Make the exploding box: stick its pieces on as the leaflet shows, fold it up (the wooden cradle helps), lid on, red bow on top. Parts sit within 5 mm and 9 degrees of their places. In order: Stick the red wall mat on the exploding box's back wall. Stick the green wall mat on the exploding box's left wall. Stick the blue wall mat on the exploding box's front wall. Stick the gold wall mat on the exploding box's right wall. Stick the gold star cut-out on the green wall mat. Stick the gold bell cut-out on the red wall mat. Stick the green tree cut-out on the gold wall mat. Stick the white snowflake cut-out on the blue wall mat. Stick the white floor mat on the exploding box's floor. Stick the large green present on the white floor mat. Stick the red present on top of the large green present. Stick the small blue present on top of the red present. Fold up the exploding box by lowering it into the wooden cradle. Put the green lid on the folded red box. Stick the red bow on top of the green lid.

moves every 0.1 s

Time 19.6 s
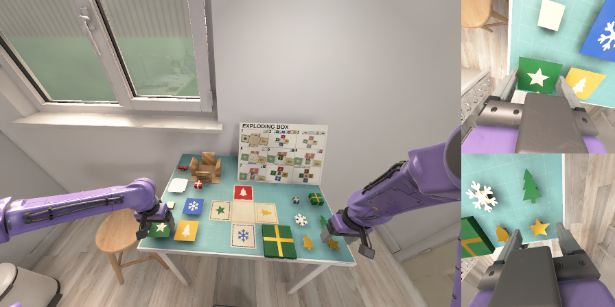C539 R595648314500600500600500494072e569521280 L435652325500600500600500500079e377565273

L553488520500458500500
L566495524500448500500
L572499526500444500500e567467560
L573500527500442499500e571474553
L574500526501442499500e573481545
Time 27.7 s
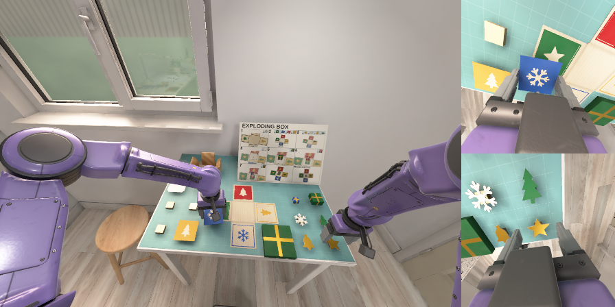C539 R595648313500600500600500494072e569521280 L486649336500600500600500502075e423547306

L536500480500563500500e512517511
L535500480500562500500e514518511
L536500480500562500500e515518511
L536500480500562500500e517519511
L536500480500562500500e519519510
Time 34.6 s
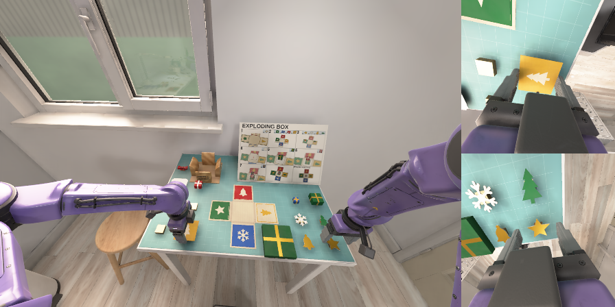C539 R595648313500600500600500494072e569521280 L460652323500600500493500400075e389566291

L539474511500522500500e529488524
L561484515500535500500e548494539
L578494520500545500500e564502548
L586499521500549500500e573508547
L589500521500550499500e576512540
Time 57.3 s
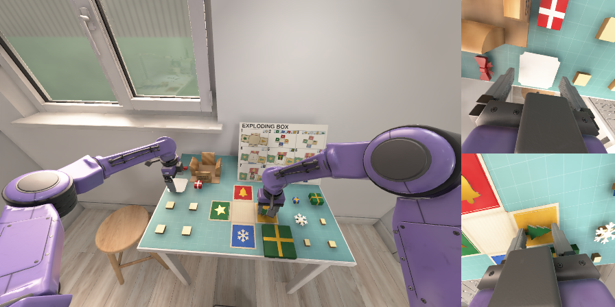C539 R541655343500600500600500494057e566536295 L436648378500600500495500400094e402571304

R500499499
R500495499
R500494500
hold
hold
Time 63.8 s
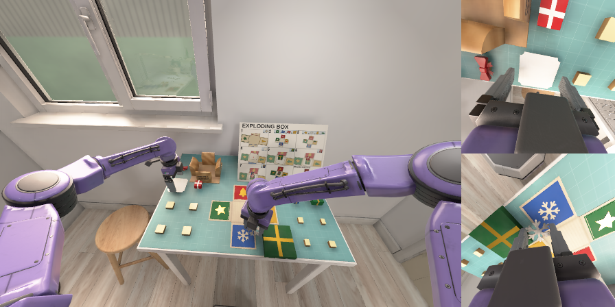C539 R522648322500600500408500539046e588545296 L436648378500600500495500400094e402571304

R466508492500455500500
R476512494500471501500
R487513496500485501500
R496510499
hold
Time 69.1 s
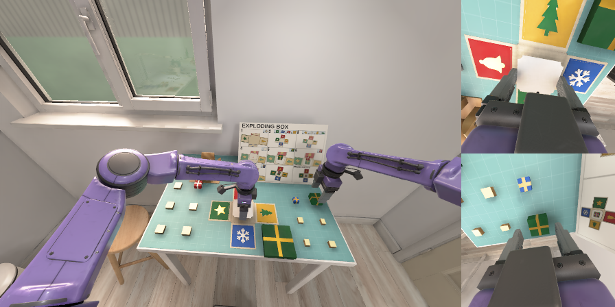C539 R596641357500600500505501600068e612551282 L514650345499600500495500400083e443565315

R499500500 L500507500
hold
hold
hold
R502510501 L500505500
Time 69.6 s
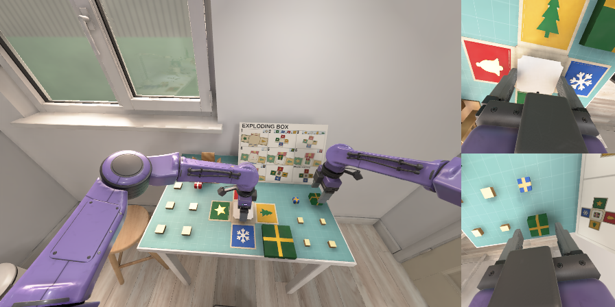C539 R596641357500600500505500600068e612551283 L515653345500600500495500400083e443566315

R504519502 L501510500
R504529502 L501510500
R503531501 L501506501500500500509
R501523500 L500500501
L499496500
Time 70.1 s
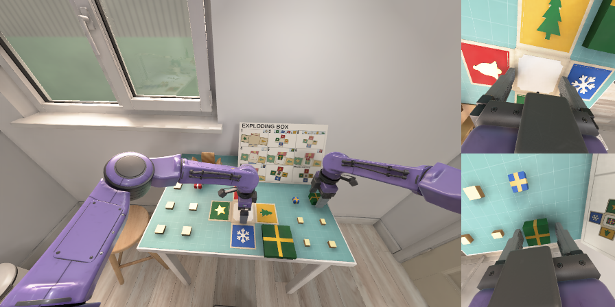C539 R597651357500600499505501600068e612555285 L515655345500600500495500400092e444568315

hold
hold
hold
R500500500500500500474
hold
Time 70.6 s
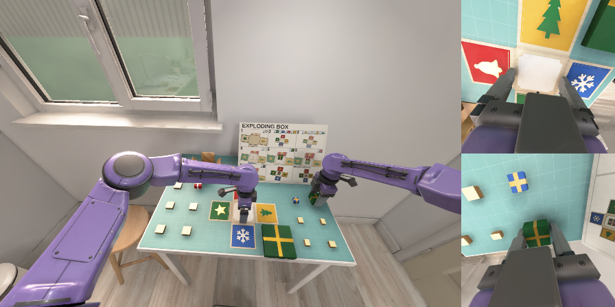C539 R597652357500600499505501600045e612556286 L515655345500600500495500400092e444567315

hold
R500500501
hold
L500499500500500500467
hold
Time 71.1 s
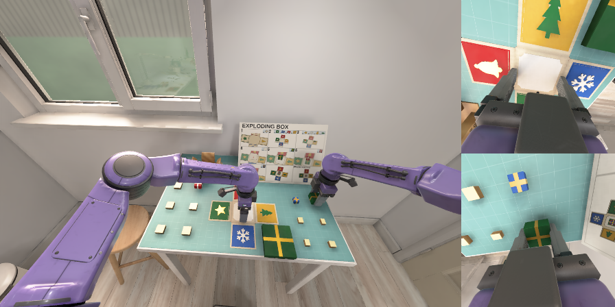C539 R597652357500600500505500600045e612555286 L515655345500600500495500400085e444567315

hold
L500500500
L500503500
L500508500
L500510500
hold
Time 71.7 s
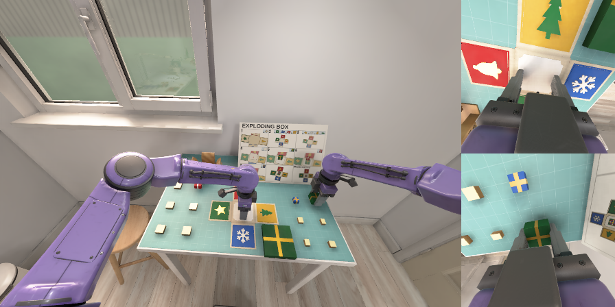C539 R597652357500600500505500600045e612555286 L515656345500600500495500400059e444568315

hold
hold
hold
R496484500 L500487499
R488470499 L498470500e493486498
R464468496 L491452505500494500500e484475495
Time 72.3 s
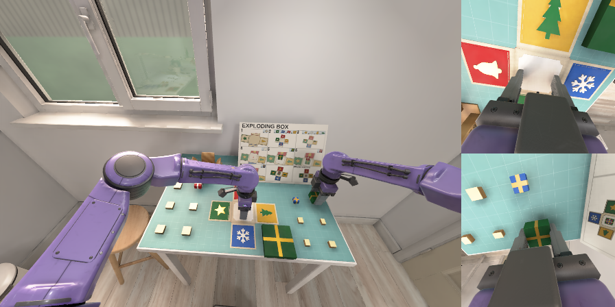C539 R596648357500600500505500600045e612553284 L515654345500600500495500400059e444566315

R439478490 L480445511500486499497
R419490488e473480512 L465456520500472500500
R412497487e466482517 L452473529500458500500
R410499487e462485519 L442488535500448500500
R410500487e456487520 L438496538500444500500
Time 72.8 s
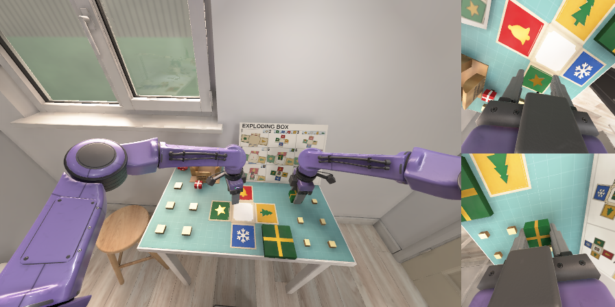C539 R568643353500600500505500600045e601545289 L502638353500600500534500406056e434556312

R410500487e452490520 L435498539500443500500
R410500486e448492519 L434500539500443500500
R410500487e446495518 L433499540500443500500
R412502487e444499516 L435501539500444500500
R423512489e448507516 L441503536500451500500
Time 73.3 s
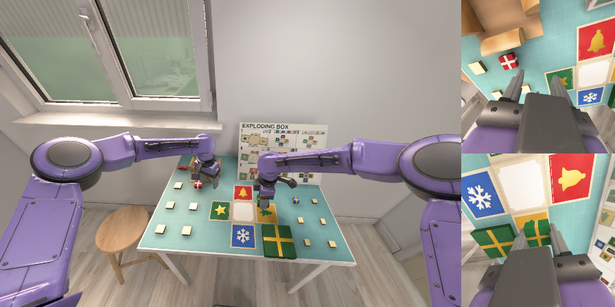C539 R535643348501600500505500600045e580542297 L478638367500600500588500452056e424553309

R439522490e455513514 L450508530500460501500
R462526494e470515512 L467512520500475501500
R482522497e484512508 L483513511500487501500
R494513500e495507504 L495510504
Re499504502
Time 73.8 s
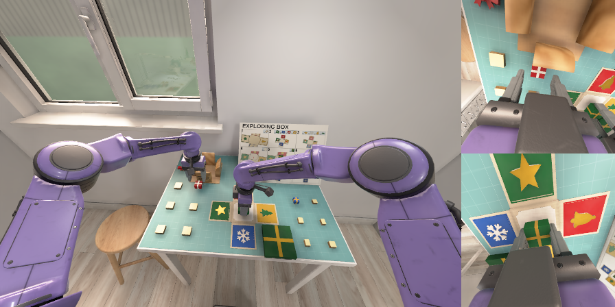C539 R516650345500600499505501600045e568547301 L462642377500600500600500495056e422556310

hold
R500500500
hold
hold
R501504499 L500508500
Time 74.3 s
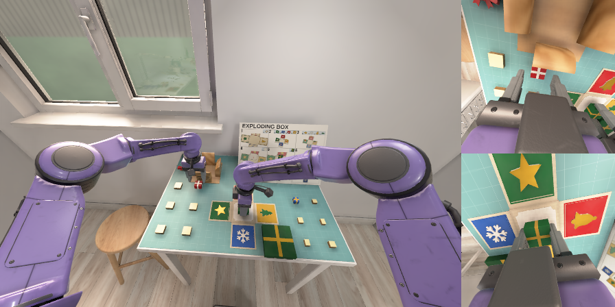C539 R515651345500600500505500600045e567547301 L462642377500600500600500495056e422557310

R501509499500501500500 L500518500
R500512499 L500526500
R500512500 L500528500
R500508500 L500521500
hold
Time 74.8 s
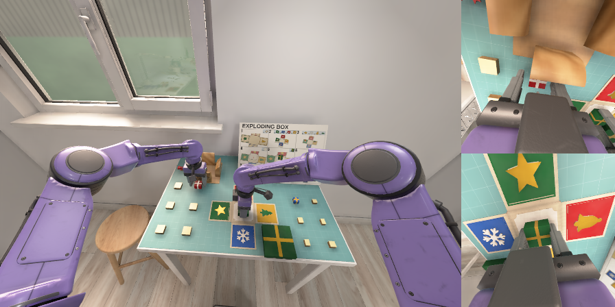C539 R515655345500600500506500600045e567549302 L462651377500600500600500495056e423561312

hold
hold
hold
L500500500500500500473
hold
hold
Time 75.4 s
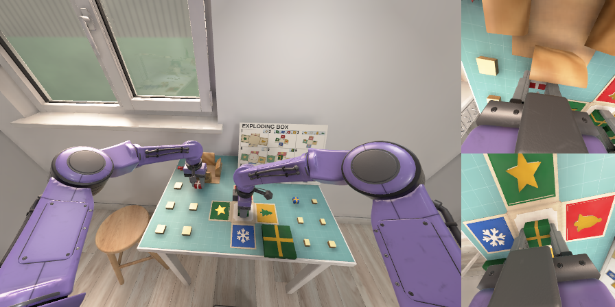C539 R515655345500600500506500600045e567549302 L462652377500600500600500495033e423561312

hold
hold
hold
R500501500500500500516
R500497500 L500497501
R500481500 L501484500
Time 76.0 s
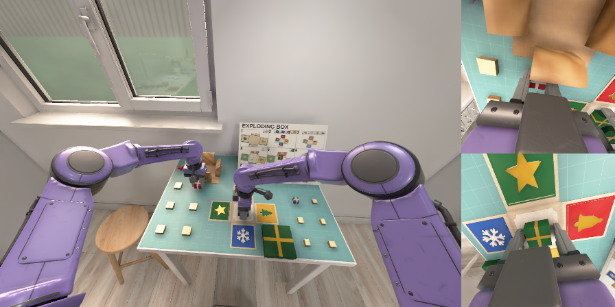C539 R515655345500600500506500600061e566549302 L462652377500600500600500495033e423561311

R501464500 L505470497e495486494
R508454501 L523465486
R521455503 L542470474
R545469507 L560482463
R569483512500500500483e550493486 L569492458e528481499
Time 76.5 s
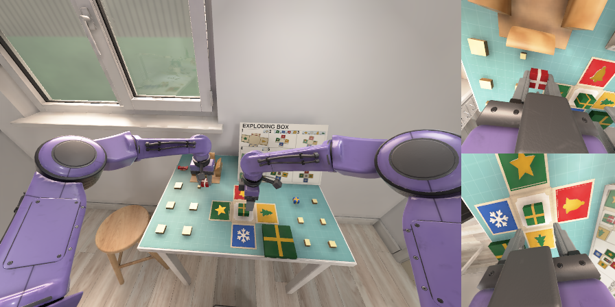C539 R524639347500600500506500600059e573541297 L475640369500600501600500495033e426553310

R586495515e559501485 L572498456e533486500
R593499516500499500500e560507484 L573500456e536489500
R594500516e556510482 L572500456e541490499
R593501516e550512481 L570500456e544492498
R584504514e541514484 L563504461e542496497
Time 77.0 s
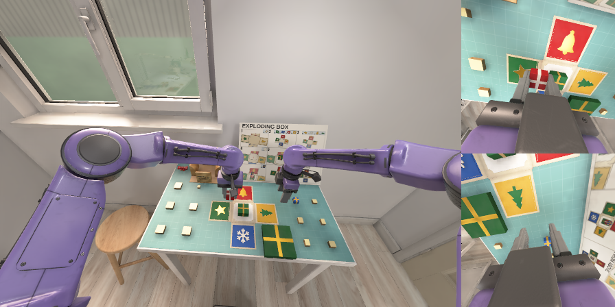C539 R556639353499600500505500600044e596543291 L501640354499600500600501495033e441548309

R571508512e532516488 L552508467e537501498
R547512508 L534512479
R524514504 L517513489
L505510497
R501505500
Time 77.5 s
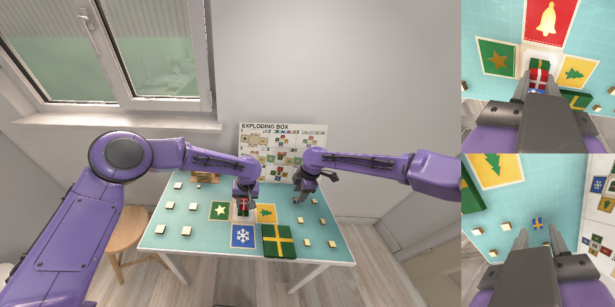C539 R575643356500600500505500600044e605548288 L515645345500600500600500495033e451549309

hold
R500501500
hold
hold
R499508500 L500505499
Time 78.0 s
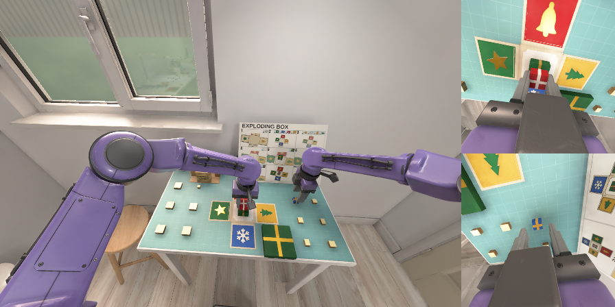C539 R575643356500600500505500600044e604548288 L515645345500600500600500495033e451549309

R499516500 L500509499
R500523499 L501512498
R500524500 L500512500
R500518500 L500508500
hold
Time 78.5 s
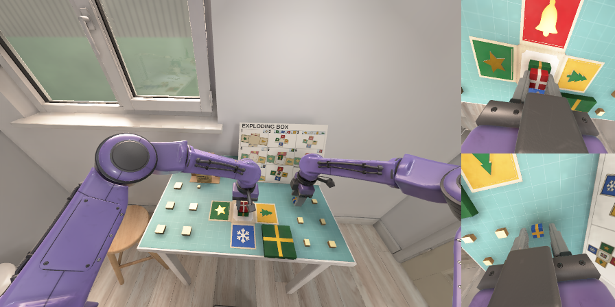C539 R575651356500600500506500600044e604551291 L515648345500600500600500495033e452551310

hold
hold
hold
R500501500500500500474
hold
hold
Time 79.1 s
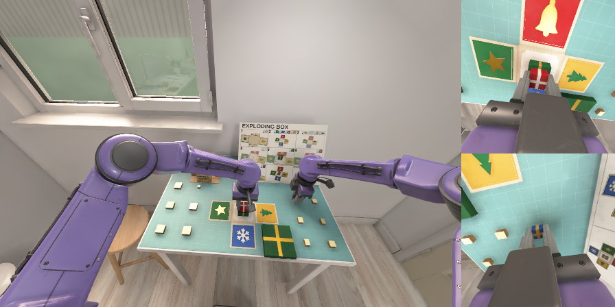C539 R575652356500600500505500600021e603552291 L516648345500600500600500495033e452551310

R500500501
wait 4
R499500501
hold
hold
R500501501
hold
hold
hold
L500501500500500500516
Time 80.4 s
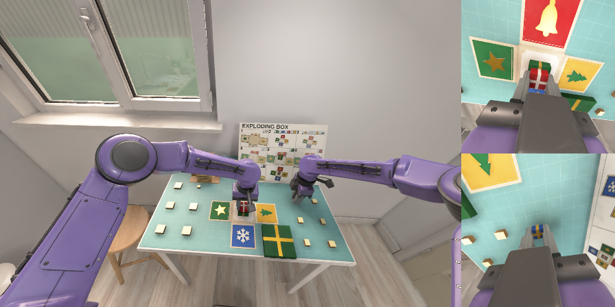C539 R575652356500600500505500600021e603552291 L516648345500600500600500495033e452551310

R500498500 L500498500
R500484500 L500485500
R497467500 L499468500
R481453497 L497455500e487479492
R462450493 L490452500501500500500
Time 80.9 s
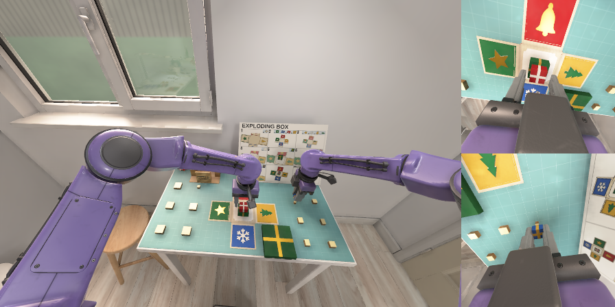C539 R574646356500600501505499600021e603548288 L515643345500600500600500495049e450546308

R440464489e476476501 L467463503506500499500
R426480487e467482509 L442476507511500499495
R417493485e459488515 L423489509515500499500
R414498485e453491517 L415495509516500499500
R413500484e449493516 L413498509517500499500
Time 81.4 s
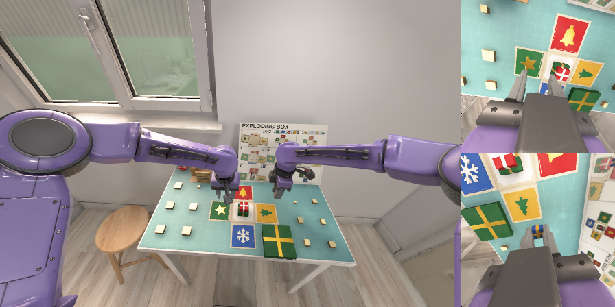C539 R549635352500600500505500600021e590540292 L498631347501599512600500495044e431535301

R415501484e448496515 L414499508517500499500
R424504485 L423503507514500500500
R436508488 L436507505511500500500e454499475
R459512492 L459507503
R479514496 L479505502
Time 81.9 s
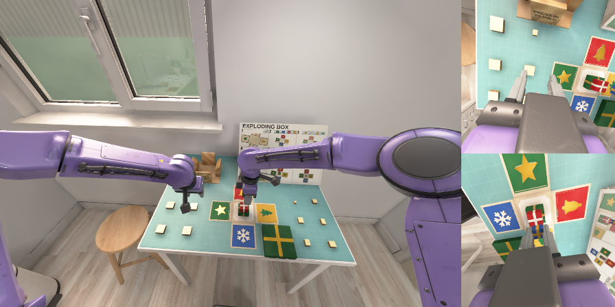C539 R519636346501600500505500600021e571540297 L467632350502595532600499495044e410532290

R494510499
R500506500 L499501500501500501500
L500500500
hold
hold
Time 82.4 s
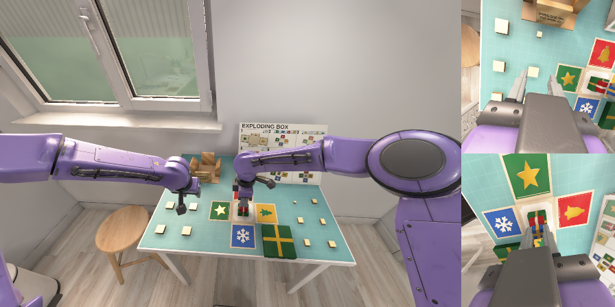C539 R515639345500600500506500600021e569541298 L463633350502594534600500495044e409532289

hold
R501504499
R501509499
R501512499500499500500
R501512500
